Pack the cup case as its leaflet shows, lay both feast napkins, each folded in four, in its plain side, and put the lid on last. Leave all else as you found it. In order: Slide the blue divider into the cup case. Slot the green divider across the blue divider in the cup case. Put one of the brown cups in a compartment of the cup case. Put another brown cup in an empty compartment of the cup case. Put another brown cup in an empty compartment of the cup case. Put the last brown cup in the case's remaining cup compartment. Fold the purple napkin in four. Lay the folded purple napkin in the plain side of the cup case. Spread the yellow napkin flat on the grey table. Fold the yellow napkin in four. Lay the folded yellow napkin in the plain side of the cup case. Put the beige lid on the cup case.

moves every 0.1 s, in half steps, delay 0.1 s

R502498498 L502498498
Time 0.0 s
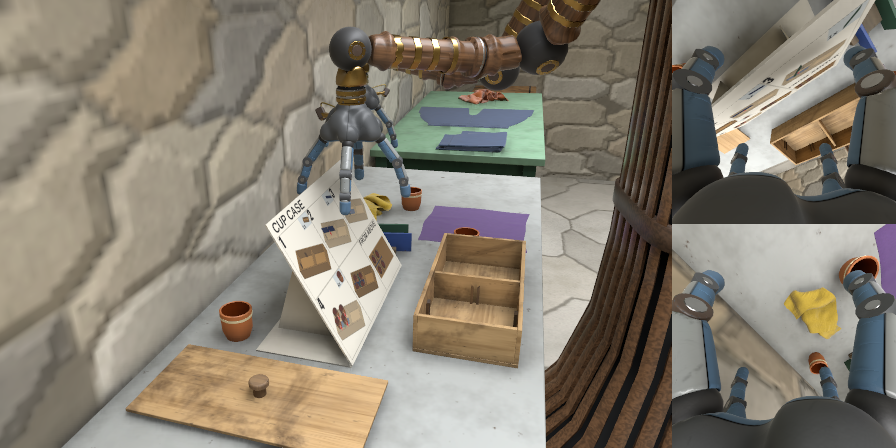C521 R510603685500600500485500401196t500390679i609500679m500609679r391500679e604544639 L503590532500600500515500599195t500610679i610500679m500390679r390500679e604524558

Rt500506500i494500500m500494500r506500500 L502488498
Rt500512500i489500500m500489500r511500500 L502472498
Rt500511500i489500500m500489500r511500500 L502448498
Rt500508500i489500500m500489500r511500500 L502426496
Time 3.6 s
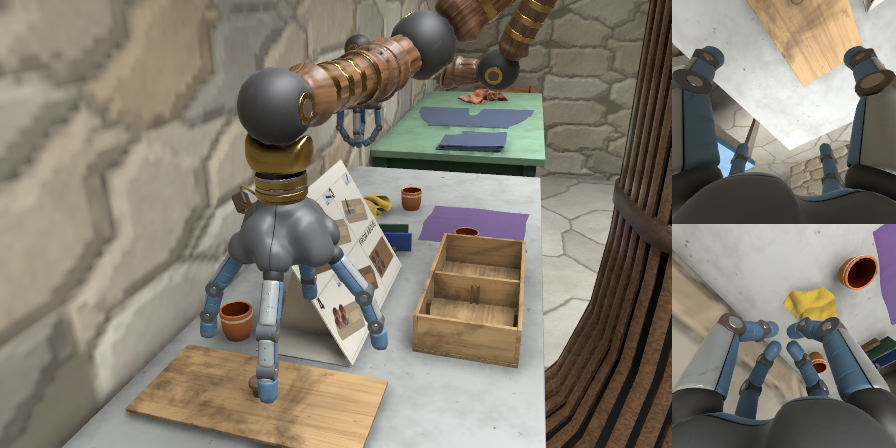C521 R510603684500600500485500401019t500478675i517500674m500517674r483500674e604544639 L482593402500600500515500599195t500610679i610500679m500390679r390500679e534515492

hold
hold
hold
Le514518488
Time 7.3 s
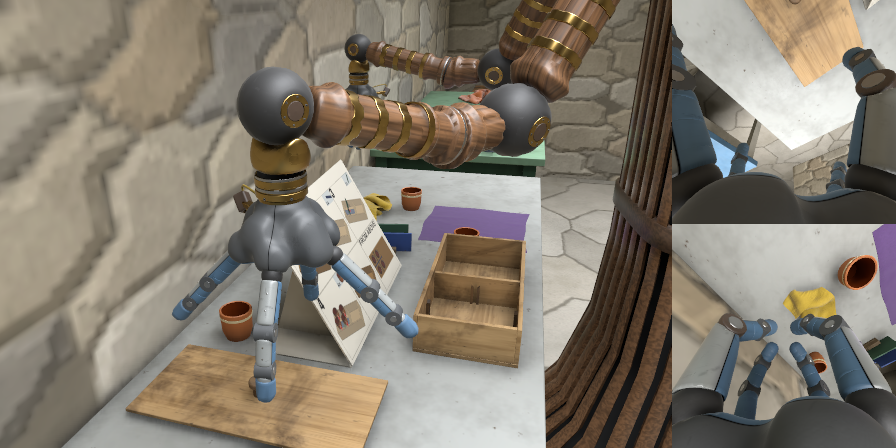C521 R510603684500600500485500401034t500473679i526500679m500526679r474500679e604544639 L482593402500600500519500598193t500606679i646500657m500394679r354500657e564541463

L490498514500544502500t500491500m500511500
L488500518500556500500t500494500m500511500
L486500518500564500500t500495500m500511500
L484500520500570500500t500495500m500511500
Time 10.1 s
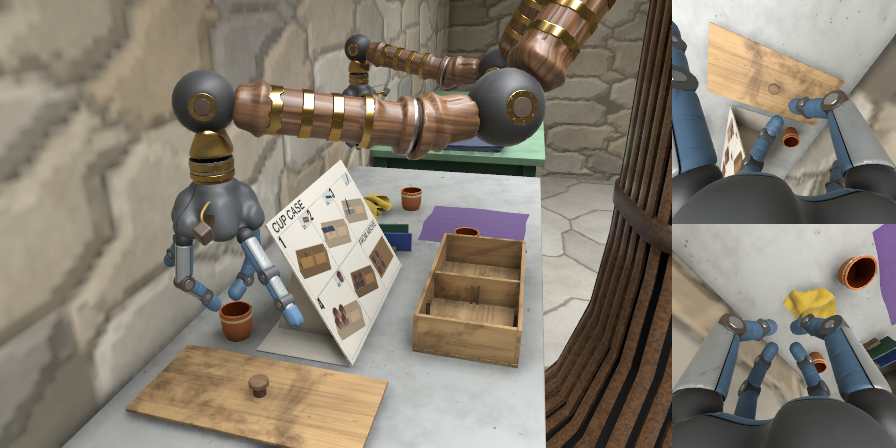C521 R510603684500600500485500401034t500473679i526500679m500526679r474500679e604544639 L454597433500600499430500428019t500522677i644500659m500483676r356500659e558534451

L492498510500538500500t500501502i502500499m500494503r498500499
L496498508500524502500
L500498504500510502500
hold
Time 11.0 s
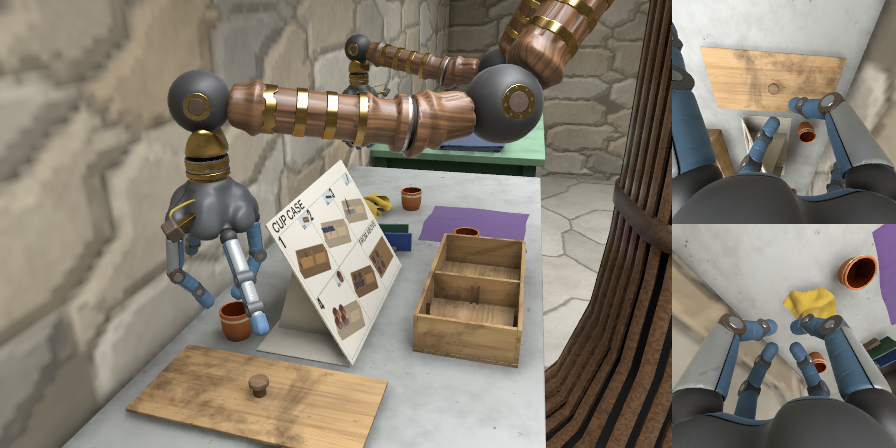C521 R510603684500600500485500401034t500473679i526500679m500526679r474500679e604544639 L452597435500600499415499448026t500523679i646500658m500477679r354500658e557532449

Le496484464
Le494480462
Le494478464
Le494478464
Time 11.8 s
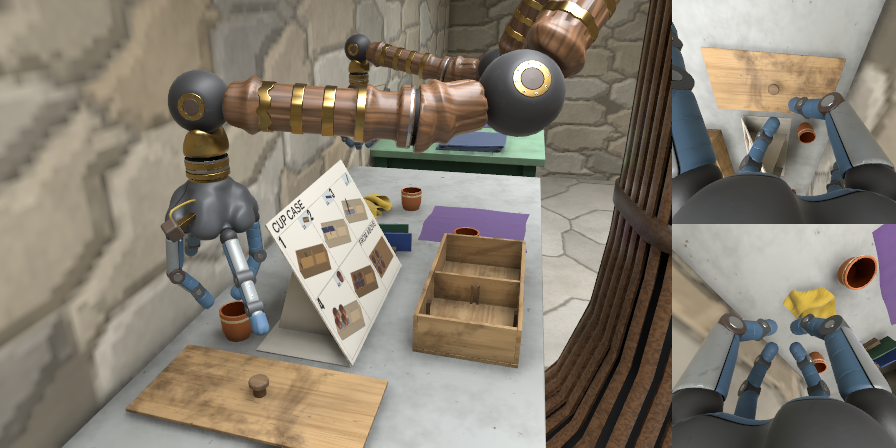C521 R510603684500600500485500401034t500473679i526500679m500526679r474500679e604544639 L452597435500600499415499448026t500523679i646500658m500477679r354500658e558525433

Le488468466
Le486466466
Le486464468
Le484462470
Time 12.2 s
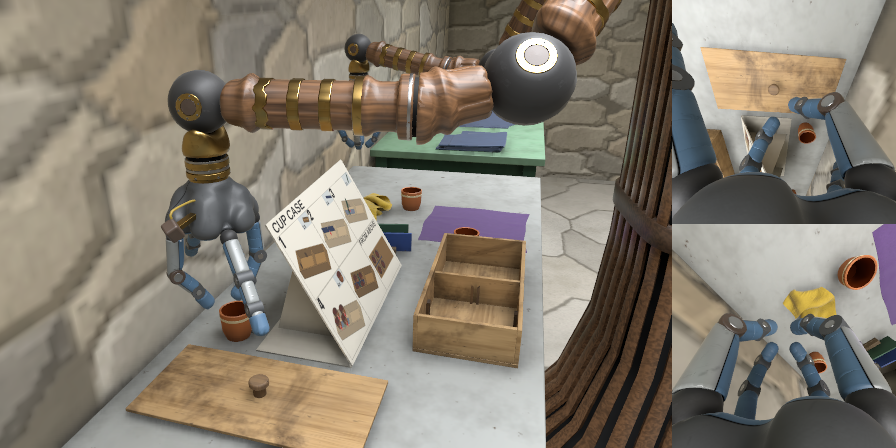C521 R510603684500600500485500401034t500473679i526500679m500526679r474500679e604544639 L452597435500600499415499448026t500523679i646500658m500477679r354500658e557520425

L502496502e482460470
Le482460472
Le480458474
Le480454476
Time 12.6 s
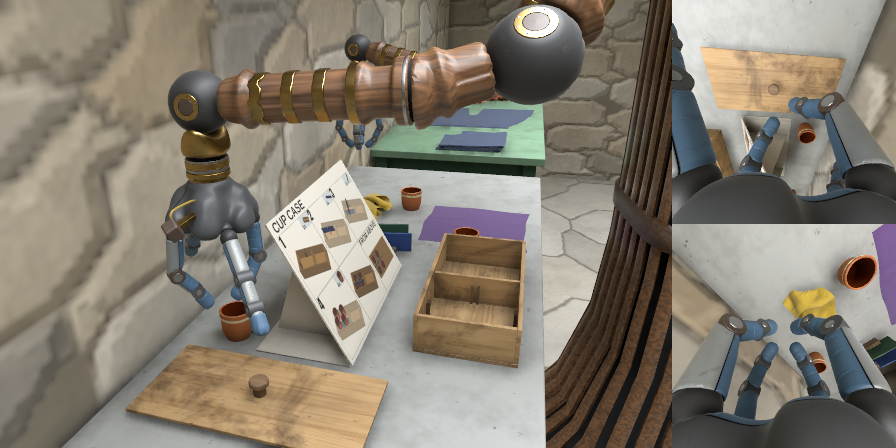C521 R510603684500600500485500401034t500473679i526500679m500526679r474500679e604544639 L452597435500600499415499448026t500523679i646500658m500477679r354500658e555512418

Le478454480
Le476454484
Le476452486
Le480464492
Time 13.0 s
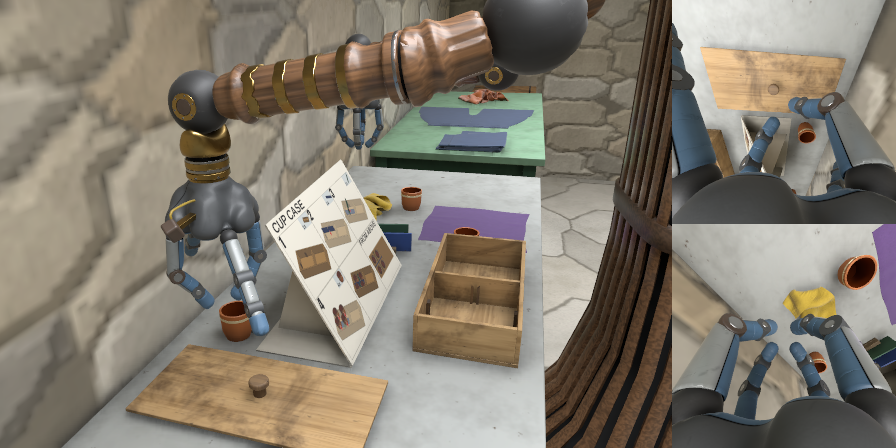C521 R510603684500600500485500401034t500473679i526500679m500526679r474500679e604544639 L452597435500600499415499448026t500523679i646500658m500477679r354500658e552502412

hold
L504498502
hold
hold
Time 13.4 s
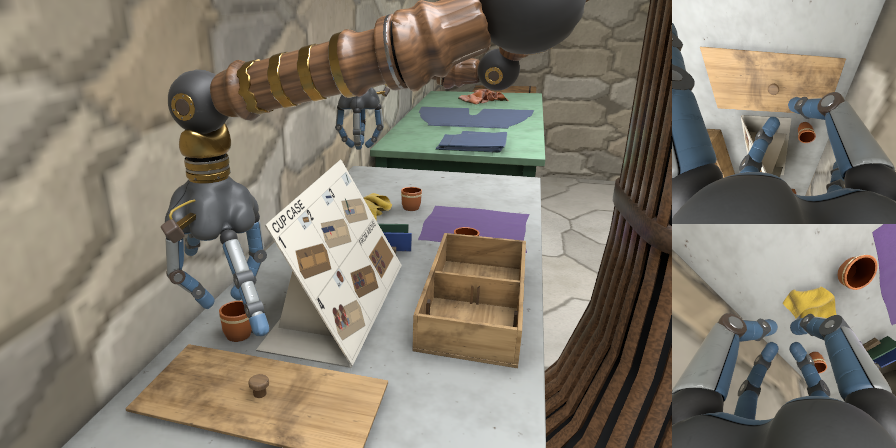C521 R510603684500600500485500401034t500473679i526500679m500526679r474500679e604544639 L453597435500600499415499448026t500523679i646500658m500477679r354500658e551497410

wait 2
Re504492522
Re510488536
Re510488538
Re510486538
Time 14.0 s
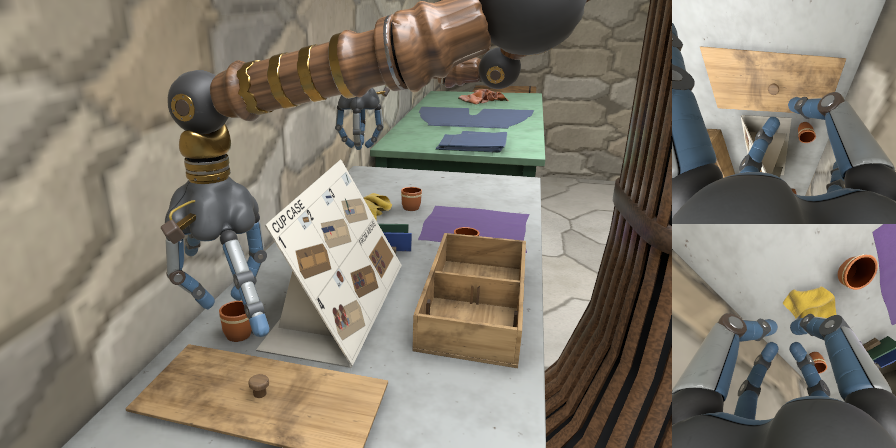C521 R510603684500600500485500401034t500473679i526500679m500526679r474500679e606543642 L452597435500600499415500448026t500523679i646500658m500477679r354500658e551498410

Re510484538
Re508482540
Re508480542 L502498500
Re508478542
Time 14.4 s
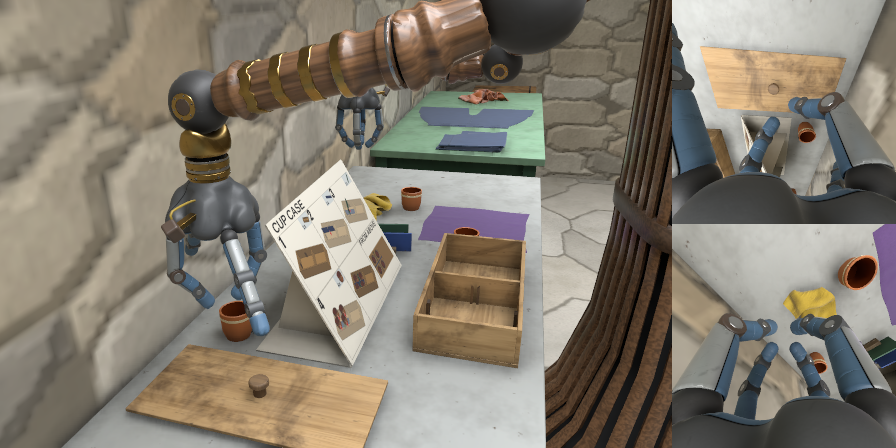C521 R510603684500600500485501401034t500473679i526500679m500526679r474500679e609541650 L453597435500600499415499448026t500523679i646500658m500477679r354500658e551498410

Re506476544
Re506474546
Re504470546
Re504468546
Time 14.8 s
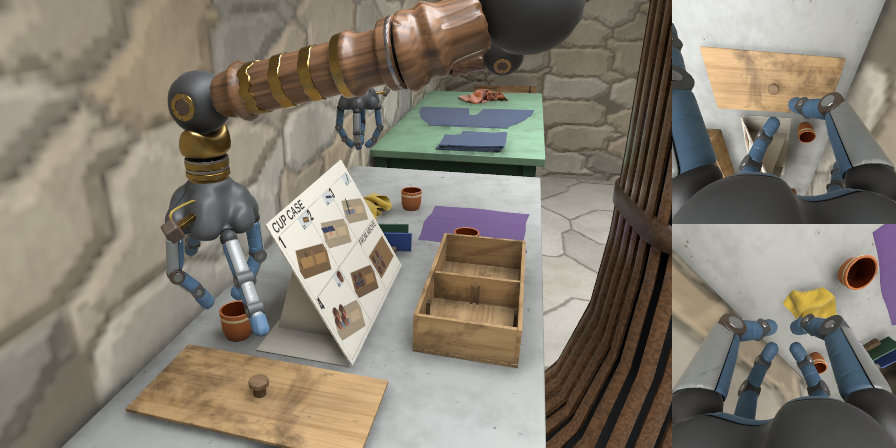C521 R510603684500600501485501401034t500473679i526500679m500526679r474500679e612537659 L452597435500600499415500448026t500523679i646500658m500477679r354500658e551498410

Re502466546
Re500464546
Re498460546
Re496458546
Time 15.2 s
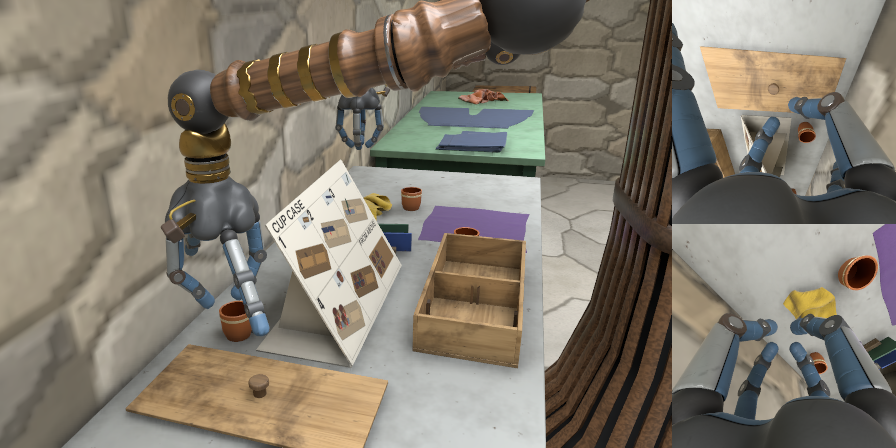C521 R510603684500600501485501401034t500473679i526500679m500526679r474500679e614530669 L452597435500600499415500448026t500523679i646500658m500477679r354500658e551498410

Re494456546
Re492454544
R504498500e490452542
Re488454536
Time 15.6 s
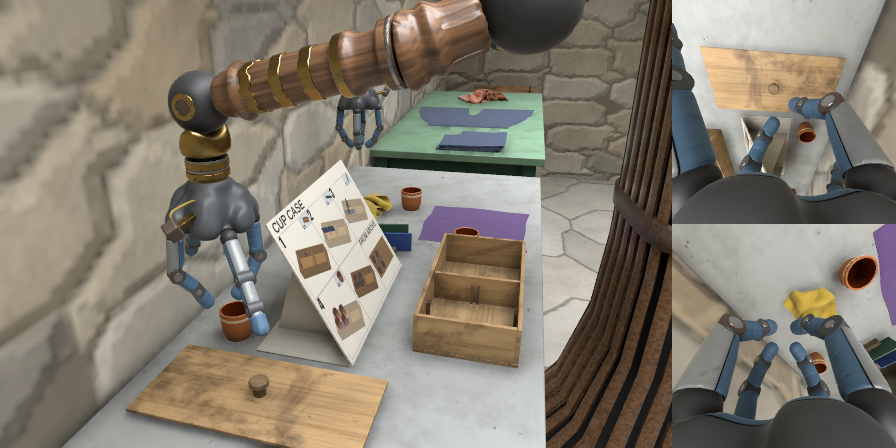C521 R510603684500600501485501401034t500473679i526500679m500526679r474500679e614521679 L452597435500600499415500448026t500523679i646500658m500477679r354500658e551498410

hold
hold
hold
hold
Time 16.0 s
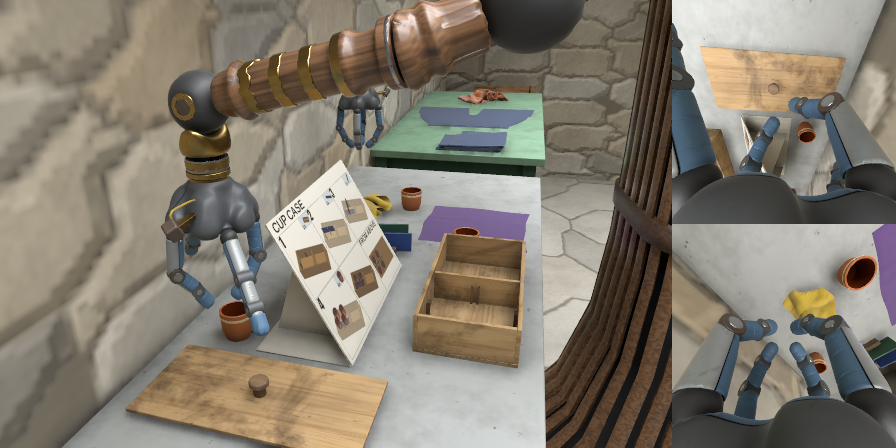C521 R510603684500600500485500401034t500473679i526500679m500526679r474500679e614515683 L452597435500600499415499448026t500523679i646500658m500477679r354500658e551498410

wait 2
Re492500504 Le492502504
Re492506506 Le492506500
R502496500e492510506 Le494510500
Re494512504 L502496500e494512500
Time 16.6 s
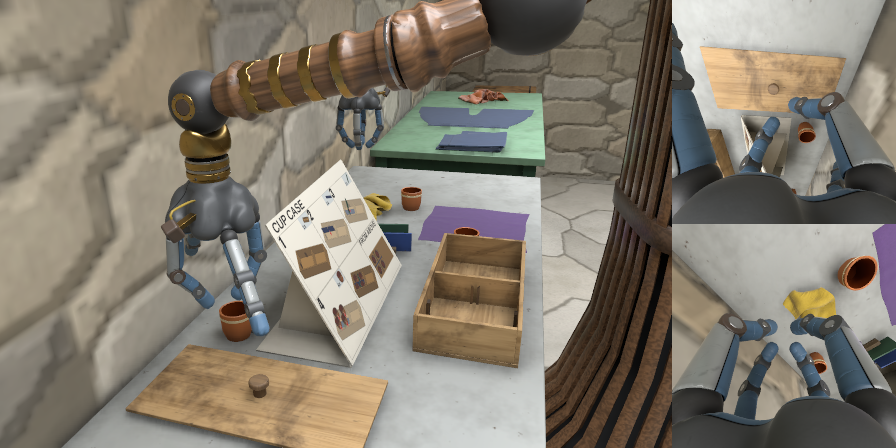C521 R510603684500600500485500401034t500473679i526500679m500526679r474500679e614516684 L452597435500600499415499448026t500523679i646500658m500477679r354500658e551498409

Re494514504 Le494512500
Re492518506 Le494514498
Re492518508 Le494516496
Re492520508 Le494520496
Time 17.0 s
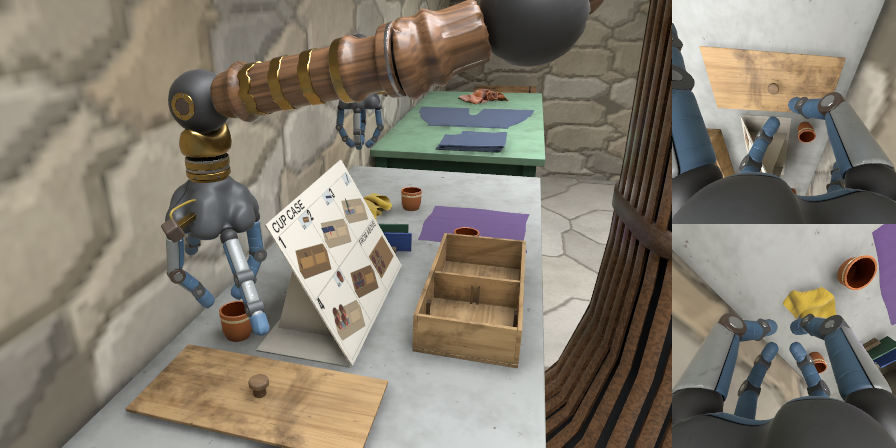C521 R510603684500600500485500401034t500473679i526500679m500526679r474500679e615519686 L452597435500600499415499448026t500523679i646500658m500477679r354500658e551501407

Re494522508 Le494520496
Re492524508 Le494522496
Re492526508 Le494522496
Re492526508 L502496500e492522496
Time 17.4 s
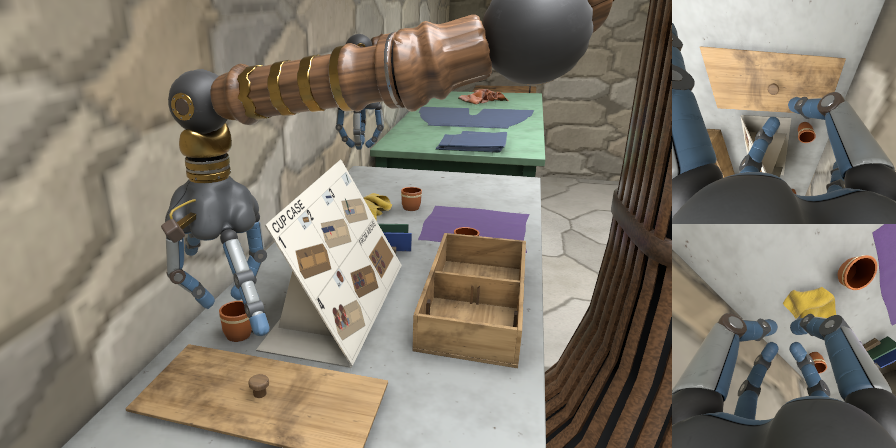C521 R510603684500600500485500401034t500473679i526500679m500526679r474500679e615524688 L452597435500600499415499448026t500523679i646500658m500477679r354500658e551505405

Re492524510 Le492522496
Re490524510 Le492524496
Re490526508 Le492524496
Re490526508 Le492524498
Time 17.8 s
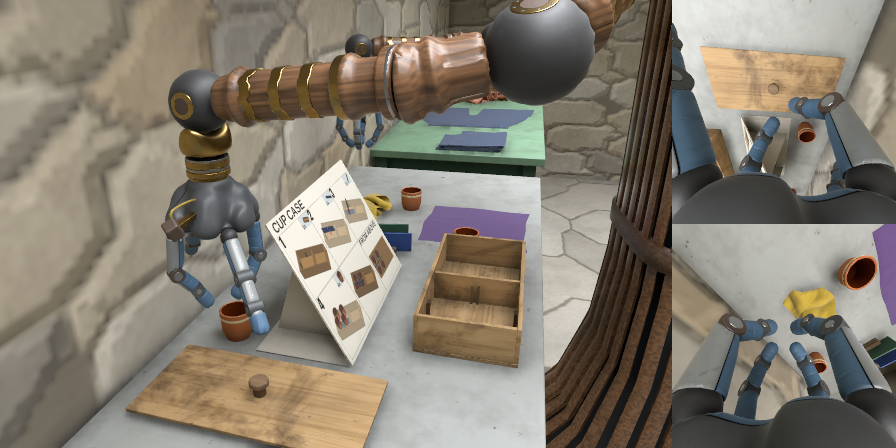C521 R510602684500600500485500401034t500473679i526500679m500526679r474500679e615530690 L452597435500600499415499448026t500523679i646500658m500477679r354500658e551511402

Re490524508 Le492524498
Re490524508 Le492522498
Re490524508 Le492522498
Re488524508 Le492522498
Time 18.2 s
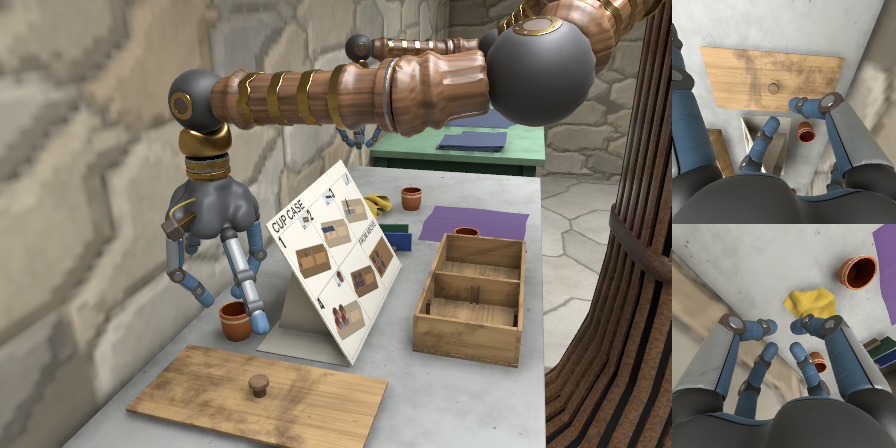C521 R510602684500600500485500401034t500473679i526500679m500526679r474500679e615536692 L452597435500600499415499448026t500523679i646500658m500477679r354500658e551516400

Re488524508 Le490522500
Re488524508 L502498500e490522500
Re488524508 Le492522500
Re488524508 Le492522500
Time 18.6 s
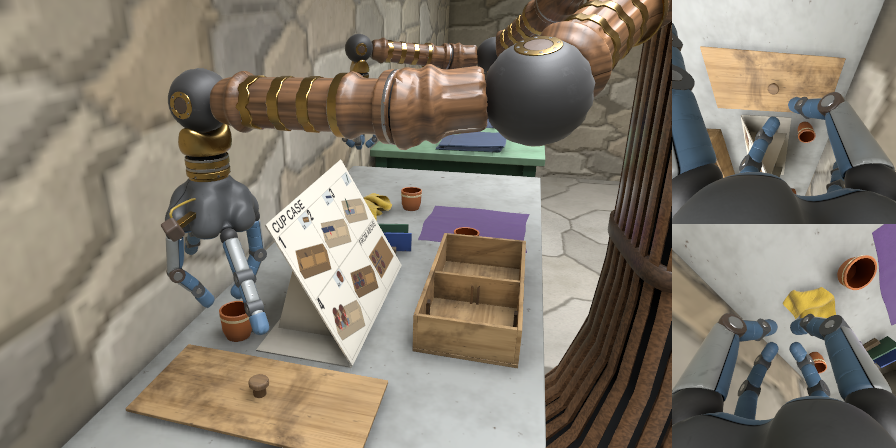C521 R510602684500600500485500401034t500473679i526500679m500526679r474500679e614542694 L452597435500600499415499448026t500523679i646500658m500477679r354500658e551520399

Re488522506 Le490520500
R502500500e488518504 Le492518502
Re490512504 Le492514504
Re490510502 Le492512504
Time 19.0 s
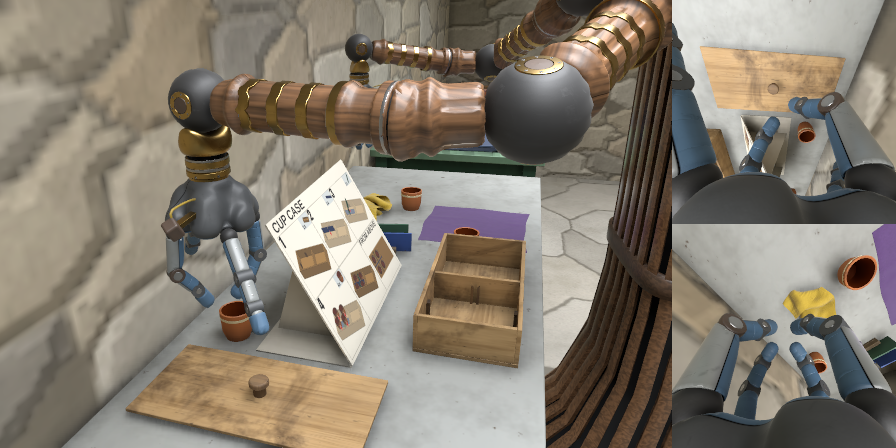C521 R510602684500600500485500401034t500473679i526500679m500526679r474500679e614547696 L452597435500600499415499448026t500523679i646500658m500477679r354500658e551525397

Re490510502 L504500500e492510504
L502500500e492508504
L502500500
R502500500 L502500500
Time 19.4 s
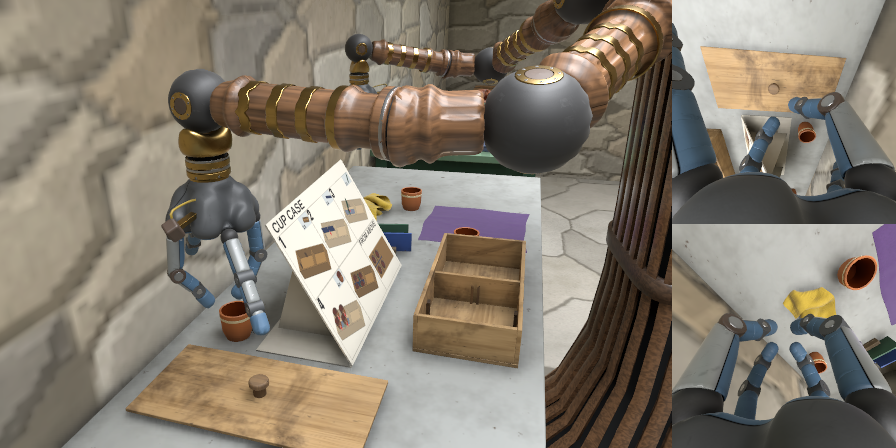C521 R510602684500600500485500401034t500473679i526500679m500526679r474500679e613549697 L453597435500600499415499448026t500523679i646500658m500477679r354500658e550527397

hold
hold
hold
R504504484500496500500e494490506 L494506510500504500500
R506510462498492500500e494480510 L482512522498508500500
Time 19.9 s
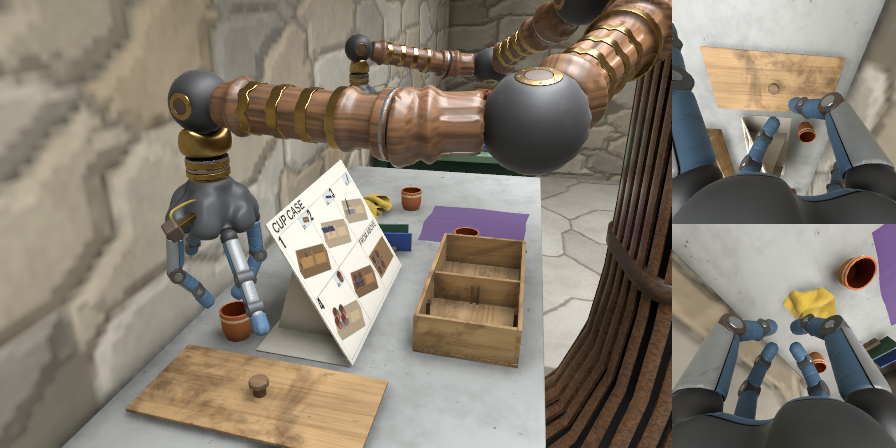C521 R510602684500600500485500401034t500473679i526500679m500526679r474500679e613549697 L453597435500600499415499448026t500523679i646500658m500477679r354500658e550527397

R508516430496484500500e490496500 L462524540494512498500
R508522404494476502500e486516488 L446536556492516498500
R508530384494472502500 L438546576490522500500
R510532378494472502500 L440550586490524500500
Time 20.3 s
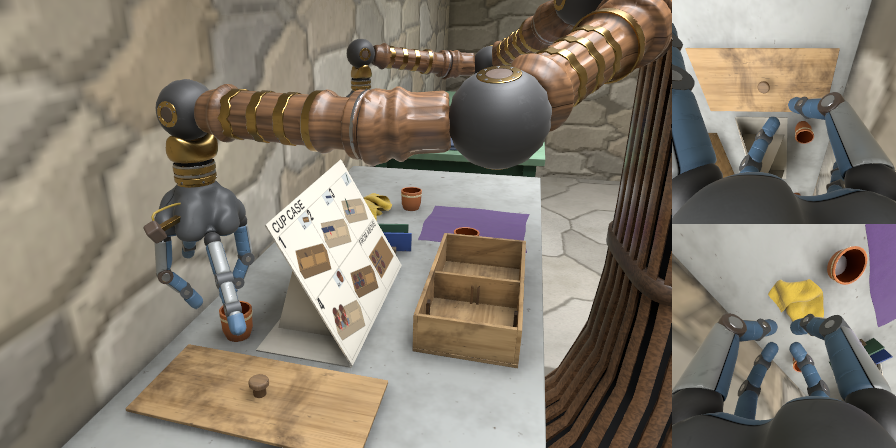C521 R511606670500600498496498400034t500473679i526500679m500526679r474500679e612549697 L445602443501600496411499455026t500523679i646500658m500477679r354500658e541528406

R512530376492470502500 L452552594490526498500
R512530376492470502500 L470552600488526498500
R512530374494472502500e464526472 L488552606488526500500e452512592
R512530374494472504500e460524470 L502550608490524498500e462514588
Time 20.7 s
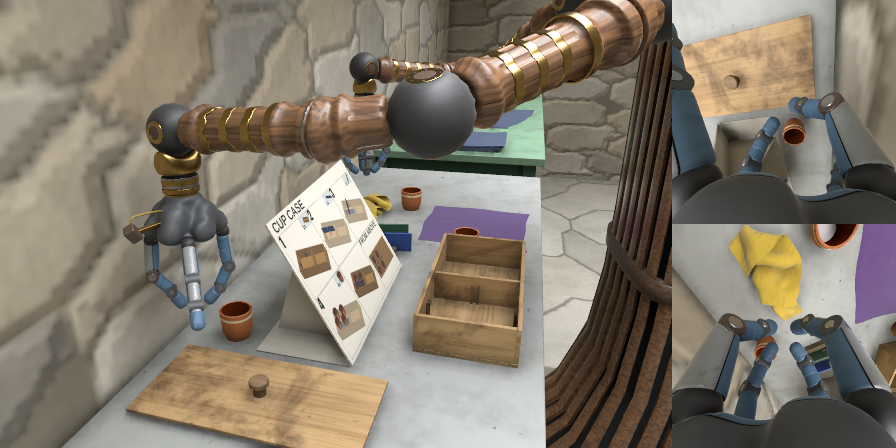C521 R513613643499600493519494402034t500473679i526500679m500526679r474500679e608556691 L434614463502599488404499473026t500523679i646500658m500477679r354500658e527530427

R512530374492470504500 L510546600492522498500e470518580
R512530374492470504500 L516540588492520498500e476520572
R510528376492470504500 L514528562494514498500e484516556
R510530376494472504500 L510516538498508500500e488508536
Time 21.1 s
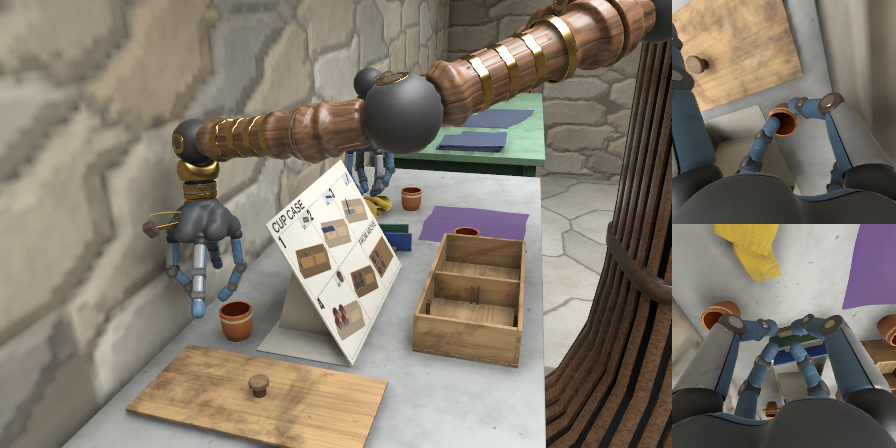C521 R515620615499599489540490409034t500473679i526500679m500526679r474500679e599562685 L435624484502598481400500490026t500523679i646500658m500477679r354500658e520533442

R510528382494474506500 L506506516500504500500
R510526390494476506500
R508516420494482504500
R506510452496488502500
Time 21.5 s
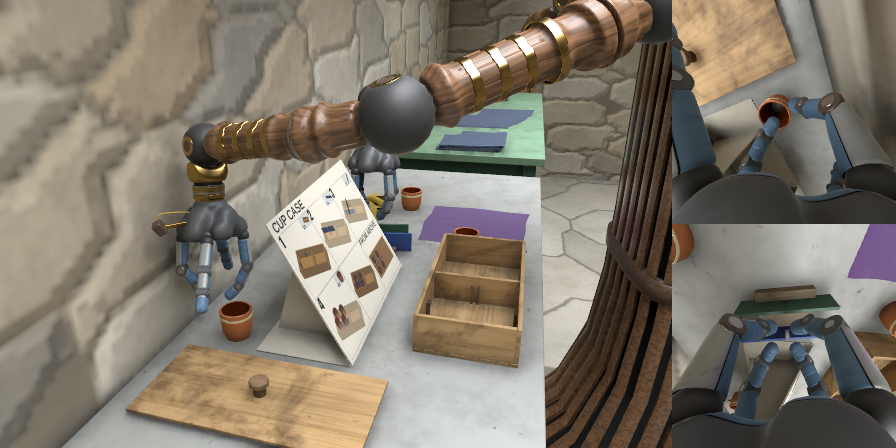C521 R516627589498599485558489419034t500473679i526500679m500526679r474500679e589567675 L436627490502598479400501494026t500523679i646500658m500477679r354500658e519534446

R504504480
hold
hold
hold
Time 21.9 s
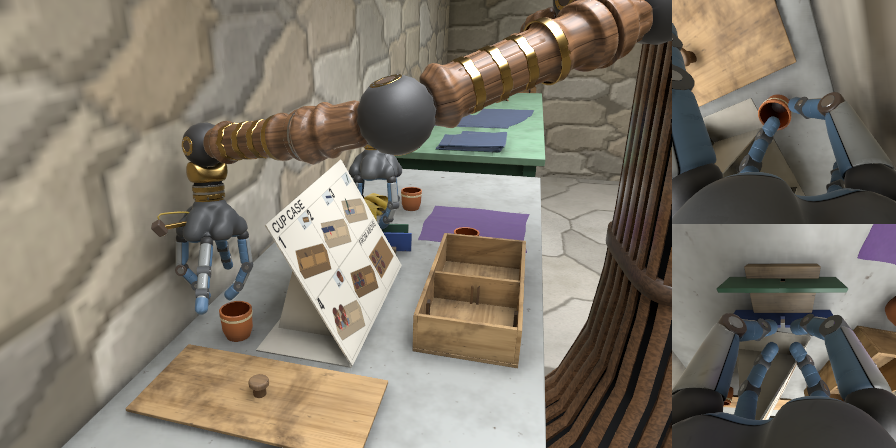C521 R517628582498599483563488423034t500473679i526500679m500526679r474500679e587568672 L436627489502598480400501494026t500523679i646500658m500477679r354500658e519534446

hold
hold
R500500500
R500500502
hold
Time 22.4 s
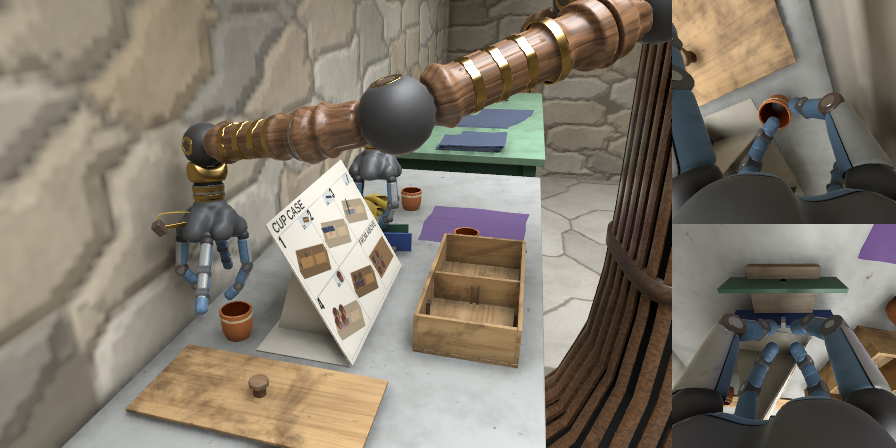C521 R517628582498599483562488423034t500473679i526500679m500526679r474500679e587568672 L436627489502598480400501494026t500523679i646500658m500477679r354500658e519534446

hold
hold
R504510500
R504522500500498500500
R504532500
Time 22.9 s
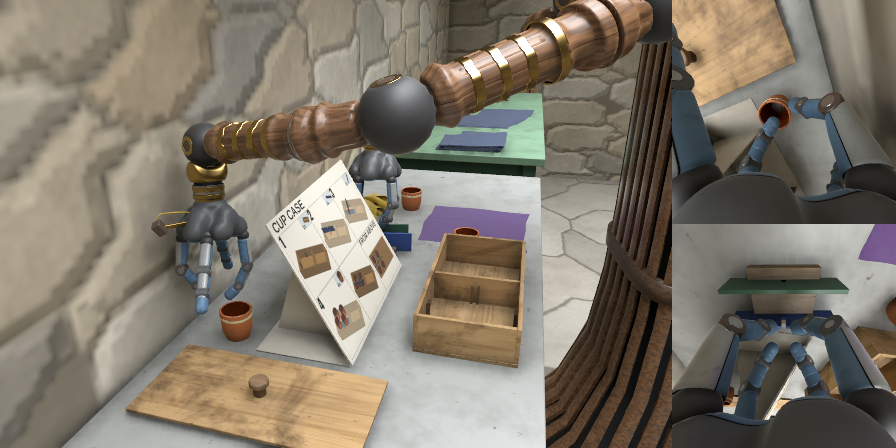C521 R517629583498599483562488423034t500473679i526500679m500526679r474500679e587569672 L436627489502598480400501494026t500523679i646500658m500477679r354500658e519534446

R502538500
R504534500
R502524500
R502512500500500502500
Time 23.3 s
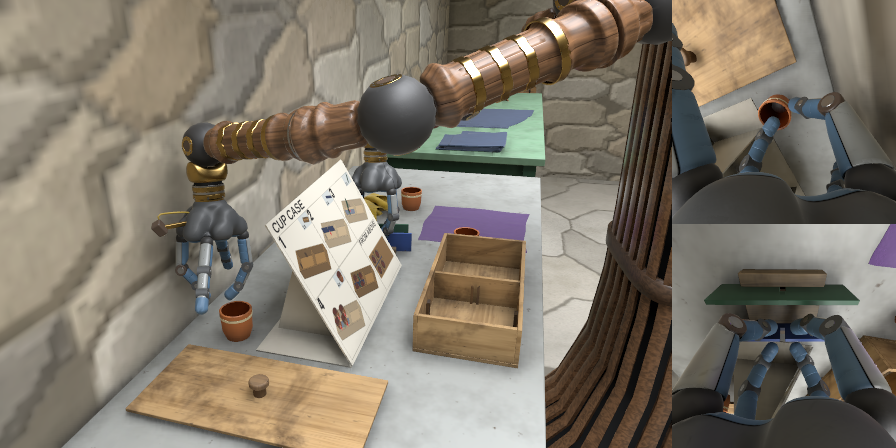C521 R517637583499599483563488423034t500473679i526500679m500526679r474500679e589571671 L436627489502598480400501494026t500523679i646500658m500477679r354500658e519534446

hold
hold
Rt500503500i497500500m500497500r503500500
Rt500505500i495500500m500495500r505500500
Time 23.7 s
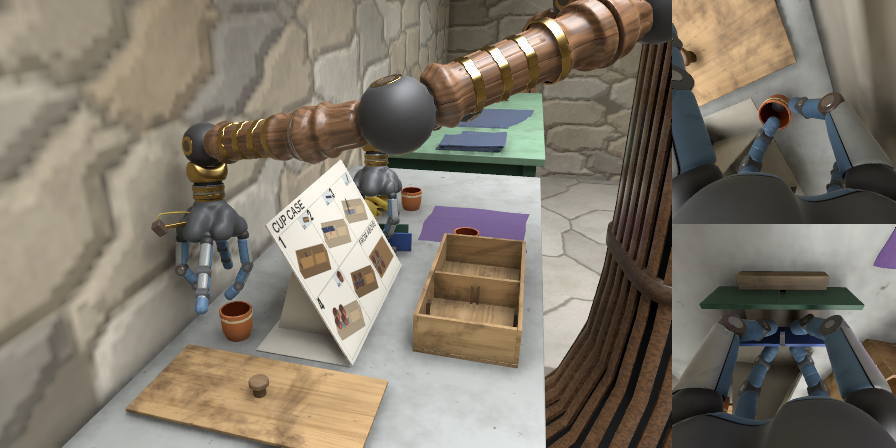C521 R517639583498598483563488423034t500473679i526500679m500526679r474500679e590572671 L436627489502598480400501494026t500523679i646500658m500477679r354500658e519534446

Rt500505500i495500500m500495500r505500500
Rt500505500i495500500m500495500r505500500
Rt500505500i495500500m500495500r505500500
Rt500505500i495500500m500495500r505500500
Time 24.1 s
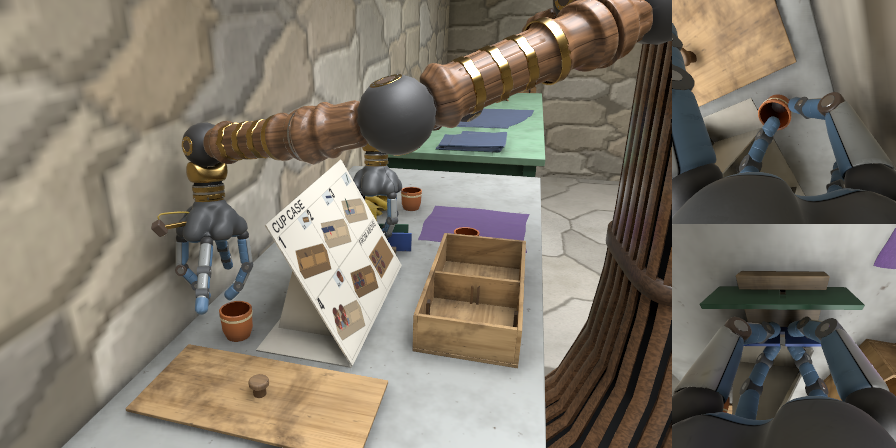C521 R517639583498598483563488423022t500480679i521500679m500521679r479500679e590572671 L436627489502598480400501494026t500523679i646500658m500477679r354500658e519534446

Rt500505500i494500500m500494500r506500500
Rt500505500i494500500m500494500r506500500
R502500500t500500499i496500499m500499499r501500499
Rt500505497i492500495m501491495r509499495
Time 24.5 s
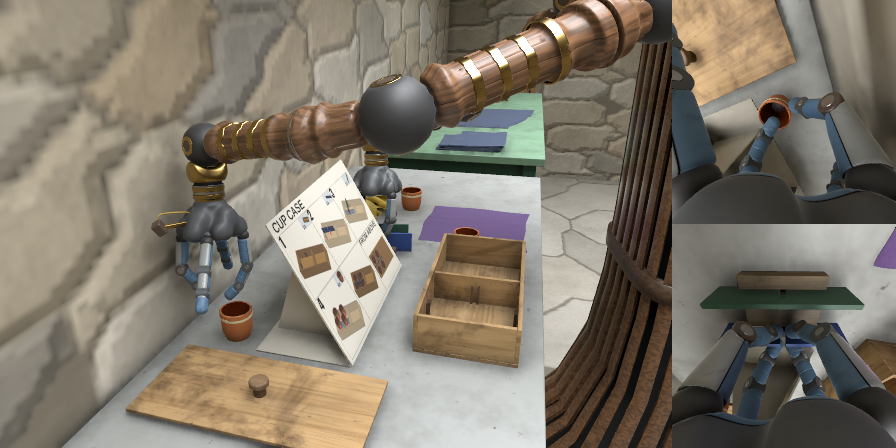C521 R517638583498599483563488423012t500484680i516500680m499516680r484501680e590572671 L436627489502598480400501494026t500523679i646500658m500477679r354500658e519534446

Rt500510494i485501490m501484490r516499490
Rt500514492i481501487m501479487r521499487
R502498500i483503489m502481488r519498488
Ri484503491
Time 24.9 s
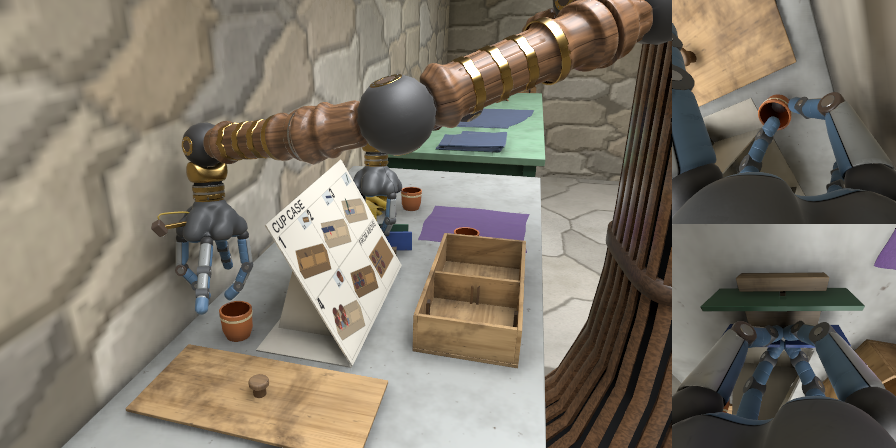C521 R517639583498599483563488423007t500486678i512498677m498513678r487502678e590572671 L436627489502598480400501494026t500523679i646500658m500477679r354500658e519534446

Ri485504491r518496489
hold
hold
R502482500
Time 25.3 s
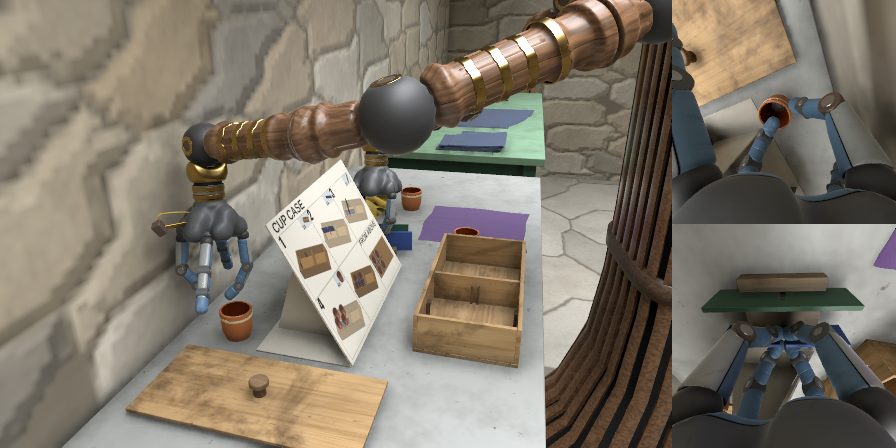C521 R517639583498599483563488423007t500486677i512498677m498513678r487502678e590572671 L436627489502598480400501494026t500523679i646500658m500477679r354500658e519534446

R502464500
R506440500i485505491m504483489r518495489
R516422496500496500500
R546424488500486500500
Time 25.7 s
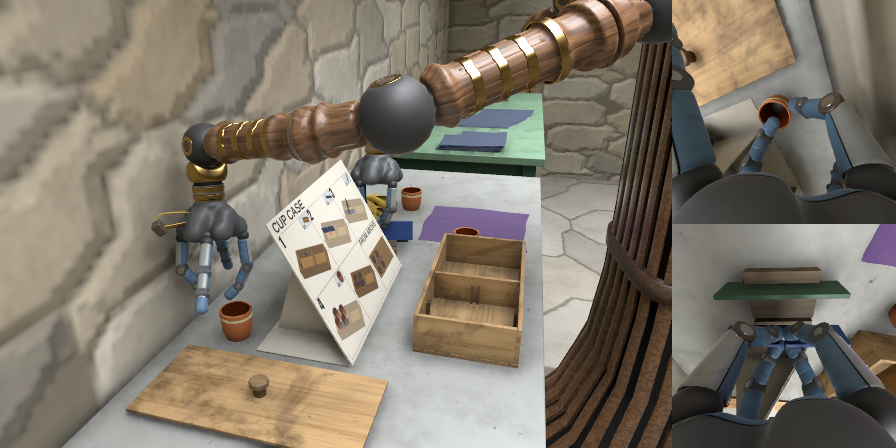C521 R518629583498598483563488424007t500486677i512498677m498513677r487502678e589570672 L436627489502598480400501494026t500523679i646500658m500477679r354500658e519534446

R576440480502478500500i485506491r518494489
R602462474504472500500
R618480472504466498500
R624488470502464498500
